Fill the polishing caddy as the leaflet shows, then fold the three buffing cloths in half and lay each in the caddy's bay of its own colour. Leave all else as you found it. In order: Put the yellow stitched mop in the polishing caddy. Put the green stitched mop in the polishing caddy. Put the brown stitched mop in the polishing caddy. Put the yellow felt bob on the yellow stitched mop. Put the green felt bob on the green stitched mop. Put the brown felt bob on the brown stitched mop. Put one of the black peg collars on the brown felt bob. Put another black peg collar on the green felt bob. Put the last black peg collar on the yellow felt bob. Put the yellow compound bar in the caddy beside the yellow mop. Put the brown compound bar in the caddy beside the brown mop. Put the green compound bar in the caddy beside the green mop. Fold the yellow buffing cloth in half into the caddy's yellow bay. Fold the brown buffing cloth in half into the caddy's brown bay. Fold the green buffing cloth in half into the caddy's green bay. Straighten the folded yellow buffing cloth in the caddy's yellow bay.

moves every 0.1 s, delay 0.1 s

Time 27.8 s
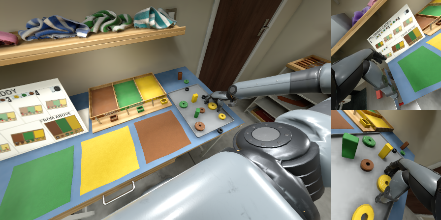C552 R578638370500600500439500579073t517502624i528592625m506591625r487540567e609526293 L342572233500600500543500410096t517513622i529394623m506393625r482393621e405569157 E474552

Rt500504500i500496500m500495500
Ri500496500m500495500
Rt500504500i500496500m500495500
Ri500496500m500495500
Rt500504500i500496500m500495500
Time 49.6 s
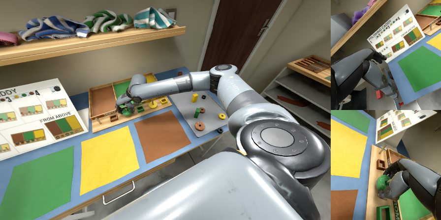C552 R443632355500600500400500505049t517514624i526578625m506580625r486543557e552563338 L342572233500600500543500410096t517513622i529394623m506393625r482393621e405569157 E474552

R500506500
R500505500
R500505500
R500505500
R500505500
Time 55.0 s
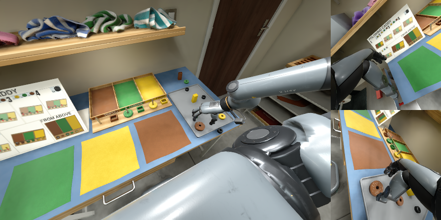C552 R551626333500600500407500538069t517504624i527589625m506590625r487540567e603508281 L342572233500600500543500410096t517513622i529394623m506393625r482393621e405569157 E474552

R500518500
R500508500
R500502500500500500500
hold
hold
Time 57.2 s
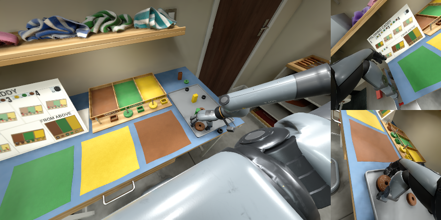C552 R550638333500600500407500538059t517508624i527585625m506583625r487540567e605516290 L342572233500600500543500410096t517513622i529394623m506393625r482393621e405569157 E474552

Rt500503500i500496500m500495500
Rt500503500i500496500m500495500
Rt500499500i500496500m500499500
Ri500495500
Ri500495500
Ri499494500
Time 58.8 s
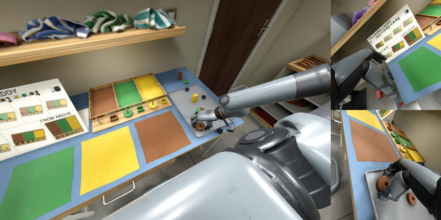C552 R550638333500600500407500538050t516511624i526576625m506578624r487540560e605516290 L342572233500600500543500410096t517513622i529394623m506393625r482393621e405569157 E474552

R500493500t502520498r500501498
R500486500
R500476500
R500468500r500501499
R499463500
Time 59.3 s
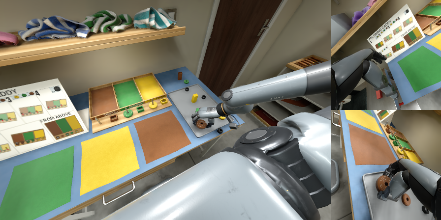C552 R550628333500600500408500538050t517510624i526576625m506578624r487541558e604509283 L342572233500600500543500410096t517513622i529394623m506393625r482393621e405569157 E474552

R496463502e490479476
R488471507500498500500e490486491
R479481512499496500500e496497505
R470491518499494500500e501508520
R465498522500494500500
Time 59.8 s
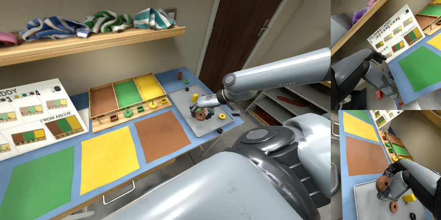C552 R542614338500600500406501533050t517510624i526576625m506578624r487542557e601505281 L342572233500600500543500410096t517513622i529394623m506393625r482393621e405569157 E474552

R463500523500494501500
R462500522500493501500
R461500521501493500500
R461500519501493500500
R461499514501495501500
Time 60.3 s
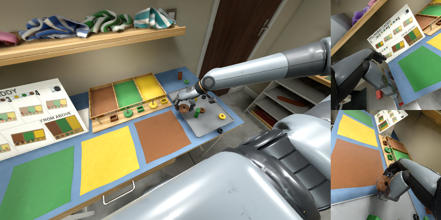C552 R521615349501600499402501520050t517510624i526576625m506578624r487542557e605524298 L342572233500600500543500410096t517513622i529394623m506393625r482393621e406569157 E474552

R461499509501498501500
R459499503e497575521 Le500500500
R455500497501499500500
R454500494
R456500493501499501500
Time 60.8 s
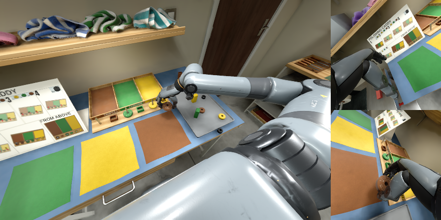C552 R498615350501600499402501518050t517510624i526576625m506578624r487542557e602561311 L342572233500600500543500410096t517513622i529394623m506393625r482393621e405569157 E474552

R457500493501498501500
R457500494
R457499494
R457499493500499500500
R456500493
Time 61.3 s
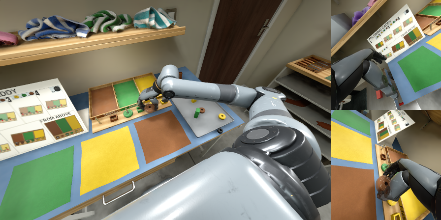C552 R474615347501600500401501515050t517510624i526576625m506578624r487542557e584575323 L342572233500600500543500410096t517513622i529394623m506393625r482393621e405569157 E474552

R457500494500499501500
R457500494
R457500494500499501500
R457499494
R457499494501499500500
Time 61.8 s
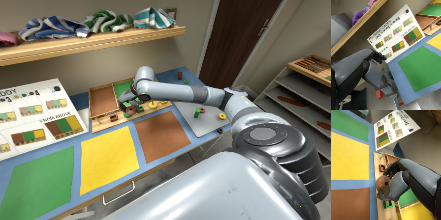C552 R450615344500600499401500514050t517510624i526576625m506578624r487542557e561581330 L342572233500600500543500410096t517513622i529394623m506393625r482393621e405569157 E474552

R457500494501499500500
R457500494500499501500
R457500494500499501500
R457499494
R457500493500499500500
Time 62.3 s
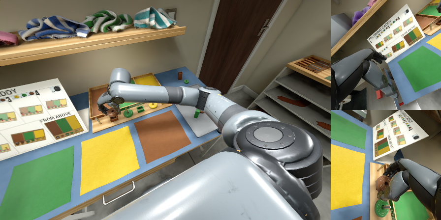C552 R426615341501600500401501512050t517510624i526576625m506578624r487542557e538581331 L342572233500600500543500410096t517513622i529394623m506393625r482393621e405569157 E474552

R458500494500498501500
R461501495
R467503496
R476506498
R485508500
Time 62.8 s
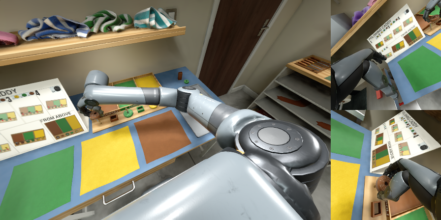C552 R407617338500600500400500510050t517510624i526576625m506578624r487542557e519579328 L342572233500600500543500410096t517513622i529394623m506393625r482393621e406569157 E474552

R494505501
hold
hold
hold
R500500500
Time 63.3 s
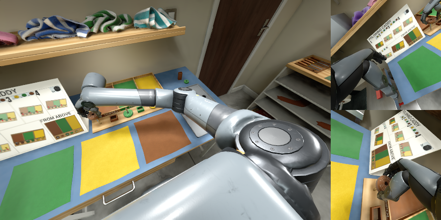C552 R405618338500600500401500510050t517510624i526576625m506578624r487542557e518579327 L342572233500600500543500410096t517513622i529394623m506393625r482393621e405569157 E474552

R500501500
R500503500
R500504500
R500505500
R500505500
R500506500
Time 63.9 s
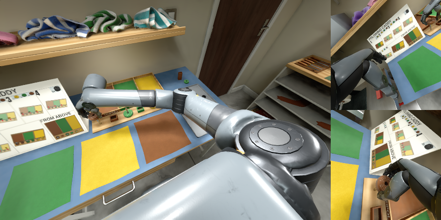C552 R405620339500600500401500510050t517510624i526576625m506578624r487542557e518580327 L342572233500600500543500410096t517513622i529394623m506393625r482393621e405569157 E474552

R500506500
R501505500
R501505500
R500505500
R500505500
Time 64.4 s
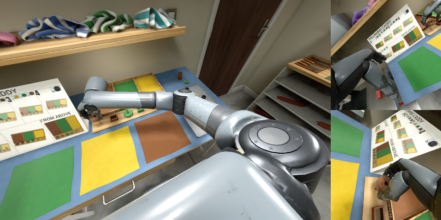C552 R405623339500600500401500510050t517511624i526576625m506578624r487542557e518581326 L342572233500600500543500410096t517513622i529394623m506393625r482393621e405569157 E474552

R500506500
R500506500
R501505500
R501505500
R500505501
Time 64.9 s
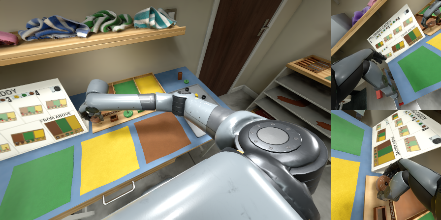C552 R405626338500600500400500510050t517511624i526576625m506578624r487542557e518582325 L342572233500600500543500410096t517513622i529394623m506393625r482393621e405569157 E474552

R500506500
R500505500
R500505500
R500505500
R500505500
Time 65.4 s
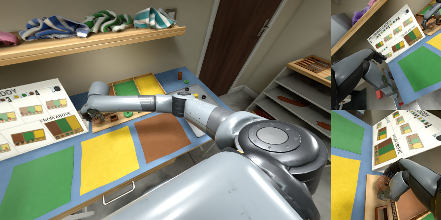C552 R405629339500600500401500510050t517510624i526576625m506578624r487542557e518583325 L342572233500600500543500410096t517513622i529394623m506393625r482393621e405569157 E474552

R500505500
R501506500
R501506500
R500505500
R500505500
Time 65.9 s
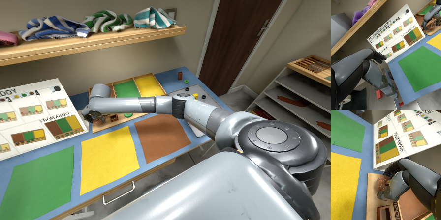C552 R405632339500600500401500510050t517510624i526576625m506578624r487542557e518584324 L342572233500600500543500410096t517513622i529394623m506393625r482393621e405569157 E474552

R500506500
R500505500
R500505500
R501505500
R501505500
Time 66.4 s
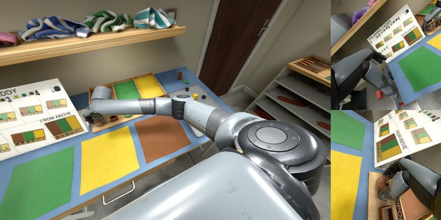C552 R405635339500600500400500510050t517510624i526576625m506578624r487542557e517585323 L342572233500600500543500410096t517513622i529394623m506393625r482393621e405569157 E474552

R500505500
R500505500
hold
hold
hold
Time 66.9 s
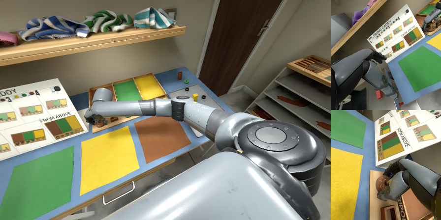C552 R405637339500600500400500510050t517510624i526576625m506578624r487542557e517586323 L342572233500600500543500410096t517513622i529394623m506393625r482393621e405569157 E474552

Rt501510500i500495500m500495499
R500499500t499500500i500499500m500499500
Rt500499500i500501500m500501500
Rt500499500i500502500m500502500
Rt500499500i500502500m500502500
Rt500498500i500503500m500503500
R501499500t500496500i500504500m500504500
R501494500t500498500i501506500m500504500r500499502e501495504
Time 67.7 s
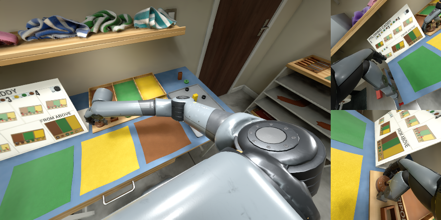C552 R405637338500600500400500510057t517507624i526579625m506581625r487542557e517586323 L342572233500600500543500410096t517513622i529394623m506393625r482393621e405569157 E474552

R500488500t500502500r500499505
R500478500r500498506
R500469500r500499506
R502463500r500500505
R505461501t500501500r500500503
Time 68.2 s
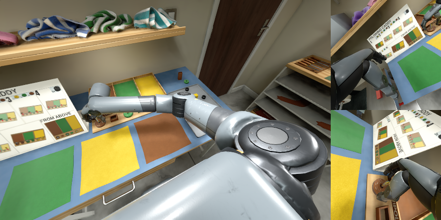C552 R405628338500600500401500510060t517508624i527584625m506584625r487540563e518582325 L342572233500600500543500410096t517513622i529394623m506393625r482393621e405569157 E474552

R515470503
R527482506
R537492508500501499500
R543498509500502499500
R544500510
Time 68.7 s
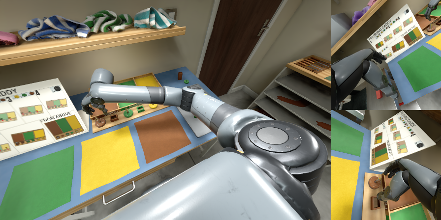C552 R416615341500600500401500511060t517508624i527585625m506584625r487540566e528580330 L342572233500600500543500410096t517513622i529394623m506393625r482393621e406569157 E474552

R544500509500501500500e543501504
R544500509
R544500509499501500500
R544501509499501499500
R544500510500501499500
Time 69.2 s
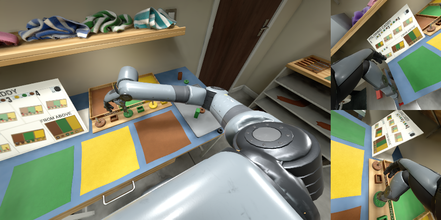C552 R442614346499600500401499513060t517508624i527585625m506584625r487540566e556581331 L342572233500600500543500410096t517513622i529394623m506393625r482393621e405569157 E474552

R544500510500501499500
R544500509500502500500
R544500509
R544500509499501499500
R544501509499501499500
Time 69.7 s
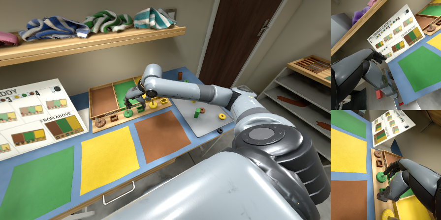C552 R466614351499600501401499516060t517508624i527585625m506584625r487540566e578577325 L342572233500600500543500410096t517513622i529394623m506393625r482393621e405569157 E474552

R544501509
R544500510500501500500
R543499510500502500500
R544500509e530473481
R544500509500501499500e527470481
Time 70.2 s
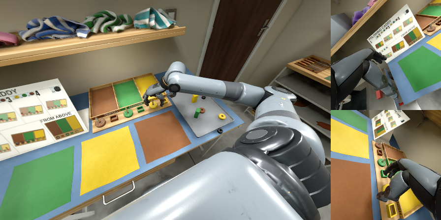C552 R490614356499600500402499518060t517508624i527585625m506584625r487540566e597566315 L342572233500600500543500410096t517513622i529394623m506393625r482393621e405569157 E474552

R543500509e523469481
R542500509500501500500
R529500506
R511500502499501499500
R501500501
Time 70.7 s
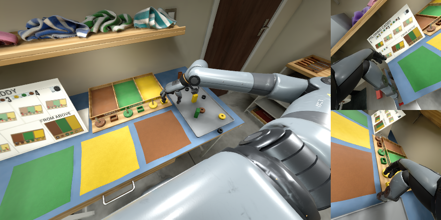C552 R510614360500600501402499520060t517508624i527585625m506584625r487540566e606553307 L342572233500600500543500410096t517513622i529394623m506393625r482393621e405569157 E474552

hold
R501500500
R515501503
R533502507500501500500
R542502506
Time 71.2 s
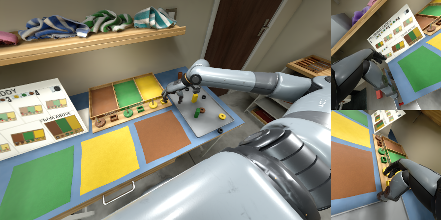C552 R514614361500600500402500520060t517508624i527585625m506584625r487540566e608548303 L342572233500600500543500410096t517513622i529394623m506393625r482393621e405569157 E474552

R543501503500501501500e500443483
R536501498e484427491
R530500496500501499500e477435495
R529499495500502499500
R533499494499502500500
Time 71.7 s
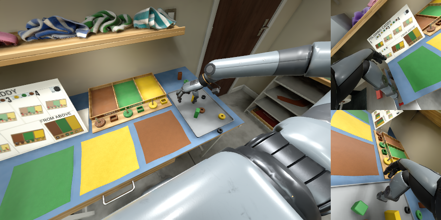C552 R535615361500600501403500522060t517508624i527585625m506584625r487540566e602517297 L342572233500600500543500410096t517513622i529394623m506393625r482393621e406569157 E474552

R540500492499502500500e499483484
R544500491e504490481
R544500491500501500500e506494481
R544501491499502500500e507497481
R544501490e508500482
